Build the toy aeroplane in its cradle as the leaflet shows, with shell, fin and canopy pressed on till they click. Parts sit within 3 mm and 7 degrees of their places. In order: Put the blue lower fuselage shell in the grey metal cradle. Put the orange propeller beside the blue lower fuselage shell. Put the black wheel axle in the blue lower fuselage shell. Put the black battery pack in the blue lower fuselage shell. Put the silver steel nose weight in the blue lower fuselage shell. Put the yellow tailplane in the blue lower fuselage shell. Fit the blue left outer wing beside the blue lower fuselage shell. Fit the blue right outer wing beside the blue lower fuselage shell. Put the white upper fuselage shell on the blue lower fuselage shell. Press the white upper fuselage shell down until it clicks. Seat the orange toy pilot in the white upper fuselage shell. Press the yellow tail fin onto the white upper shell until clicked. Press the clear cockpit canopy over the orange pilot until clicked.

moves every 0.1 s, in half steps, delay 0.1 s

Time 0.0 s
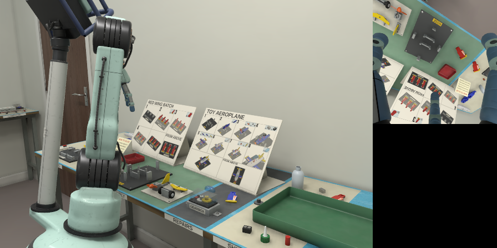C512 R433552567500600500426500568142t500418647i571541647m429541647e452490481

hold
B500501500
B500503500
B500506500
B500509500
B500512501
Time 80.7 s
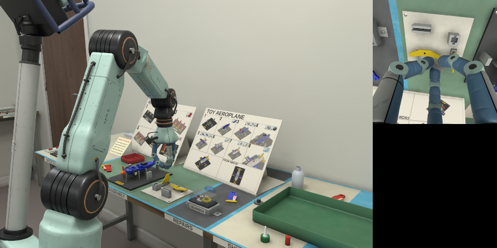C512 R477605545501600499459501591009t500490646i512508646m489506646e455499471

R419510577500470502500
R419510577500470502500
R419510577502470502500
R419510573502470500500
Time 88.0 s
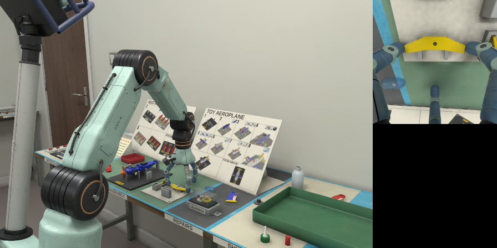C512 R495627550500600500469500595099t500443646i550529646m450529647e466511487

Ri495497500m504497500
Rt500498500i499499500m501500500
Rt500502500i495497500m504498500
Rt500505500i494495500m506497500
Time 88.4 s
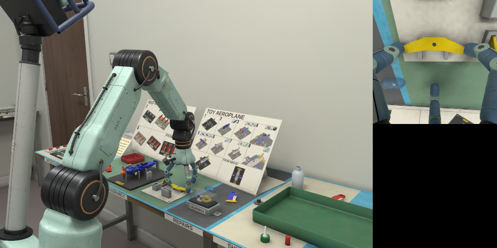C512 R495627550500600500469500595096t500442646i548528646m453527647e466511487

hold
R500492500t500509500i493493500m507496499
R500482500t500509500i492493500
R500476500i492492500
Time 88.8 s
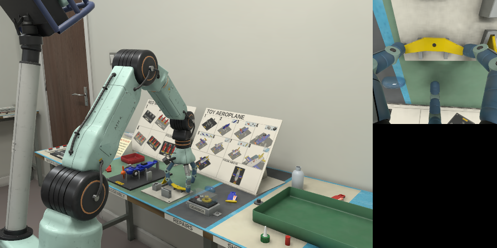C512 R495626550500600500469500595088t500444646i546528646m460523646e465511487

R500474500t500507500i493491500m501499500
R500474500t500505500i496492500m499501501
R500476500t500504500i497493500m497501501
R500486500t500503500i497494500m497502500
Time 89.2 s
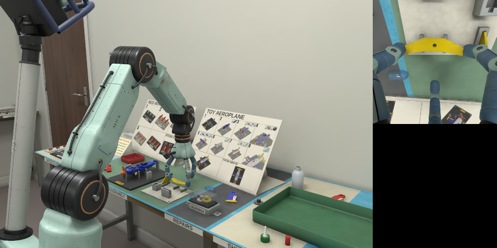C512 R495620550500600500469500595087t500444646i545528647m461523646e464509484

R500496500498500500500i497495500m497502500
Rm499501500
Rt500508500i494492500m503498500
R500498500i493491499m504497500
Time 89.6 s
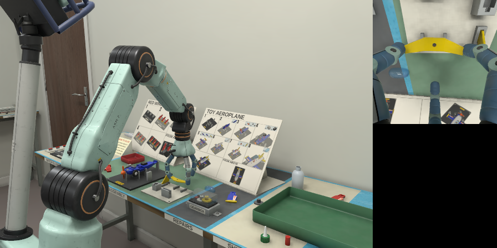C512 R495619550500600500469500595090t500444646i546528647m459524646e464509484

R498484504
R494470510t500506500i494491499m501499500
R483470531t500505500i496493500m498501500
R472480557500498500500t500504500i496494500m497502500
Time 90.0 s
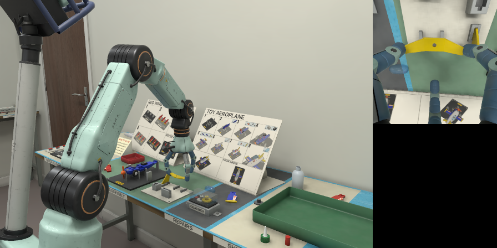C512 R494615552500600500469500595086t500444646i546528646m462522646e463508483

R461488576i497495500m496502500
R454492584500498500500t500503500m497502500
R452494586502498500500t500504500i496494500m500501500
R452494588502498502500t500507500i493492500m503498500
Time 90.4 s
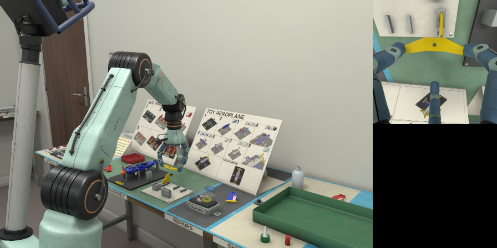C512 R485612569501600499467501595090t500444646i546528647m458524646e461513491

R454494586502498502500t500508500m504498500
R452494588502498500500i492491500m504498500
R452496586502498500500t500507500i494492500m501499500
R454496584502496500500t500505500i495493500m499501500
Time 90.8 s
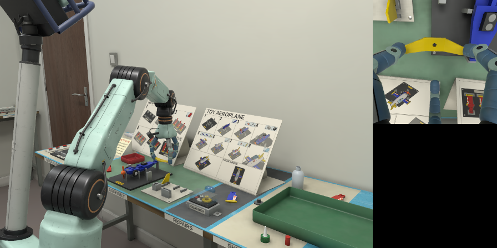C512 R474611588500600500466500594086t500444646i546528647m462522646e458523504

R461502576t500504500i496494500m497502500
R467510567t500503500i497495500m496502500
R480520539
R491528516t500506500i495493499m500499500
